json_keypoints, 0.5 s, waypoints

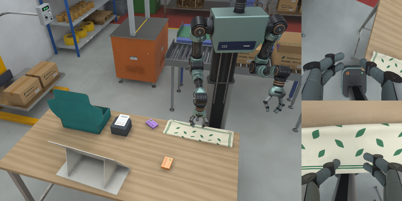R 328 -223 73, 0 0 -100, -28 -96 0, 47, tips 0 -32 146, 12 32 146, -12 31 147. L 420 192 289, 38 -13 -91, -3 -99 14, 31, tips 0 25 145, 12 -23 147, -12 -23 147. Base. Camera 1593 -466 1297, -78 -5 -62, -3 100 -4
{"right": {"points": [327.9, -223.2, 193.1, 337.3, -190.7, 73.3, 318.9, -254.9, 73.0], "thumb": [0.0, -32.5, 145.7], "index": [11.5, 31.5, 146.4], "middle": [-11.5, 31.2, 146.7]}, "left": {"points": [373.6, 208.0, 399.1, 418.9, 166.8, 292.8, 420.2, 216.8, 286.0], "thumb": [0.0, 24.5, 145.4], "index": [11.5, -23.1, 146.7], "middle": [-11.5, -23.1, 146.9]}, "base": [0.0, 0.0, 0.000]}

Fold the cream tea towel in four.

{"right": {"points": [327.7, -222.5, 138.9, 337.1, -189.6, 19.0, 318.4, -254.6, 18.8], "thumb": [0.0, -33.1, 145.8], "index": [11.5, 32.2, 146.4], "middle": [-11.5, 31.9, 146.7]}, "left": {"points": [373.7, 208.0, 399.1, 419.1, 166.6, 292.9, 420.4, 216.7, 286.0], "thumb": [0.0, 24.8, 145.8], "index": [11.5, -23.2, 146.6], "middle": [-11.5, -23.9, 146.3]}}
